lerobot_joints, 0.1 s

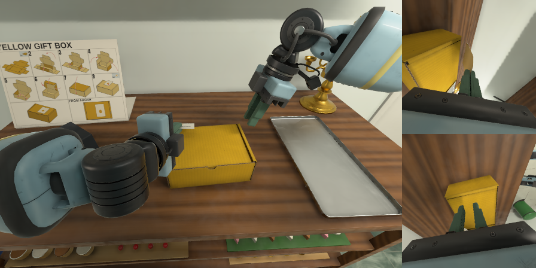R joints 132 43 -87 88 -71 87 -41, 569 -196 155, 1 30 -95, -100 3 0, 20. L joints 118 28 -89 127 -161 79 0, 543 0 166, 87 -35 -36, 37 -4 93, 0. Torso joints 339. Base. Head -8 41. Camera 220 -12 427, 74 -11 -66, -14 -99 0
{"right_j1.pos": 131.5, "right_j2.pos": 42.7, "right_j3.pos": -87.1, "right_j4.pos": 88.1, "right_j5.pos": -71.4, "right_j6.pos": 86.7, "right_j7.pos": -41.5, "right_grip.pos": 18, "left_j1.pos": 118.4, "left_j2.pos": 27.7, "left_j3.pos": -88.9, "left_j4.pos": 127.2, "left_j5.pos": -161.0, "left_j6.pos": 78.9, "left_j7.pos": -0.3, "left_grip.pos": 0, "t1.pos": 339.1, "forward.pos": 0.0, "left.pos": 0.0, "turn_left.pos": 0.0, "pan.pos": -8.3, "tilt.pos": 41.4}

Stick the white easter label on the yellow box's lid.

{"right_j1.pos": 131.3, "right_j2.pos": 42.8, "right_j3.pos": -87.1, "right_j4.pos": 88.2, "right_j5.pos": -71.4, "right_j6.pos": 86.5, "right_j7.pos": -41.5, "right_grip.pos": 18, "left_j1.pos": 118.1, "left_j2.pos": 15.0, "left_j3.pos": -89.7, "left_j4.pos": 120.8, "left_j5.pos": -162.8, "left_j6.pos": 88.2, "left_j7.pos": 3.4, "left_grip.pos": 0, "t1.pos": 340.9, "forward.pos": -0.1, "left.pos": 0.0, "turn_left.pos": 0.0, "pan.pos": -8.3, "tilt.pos": 41.4}
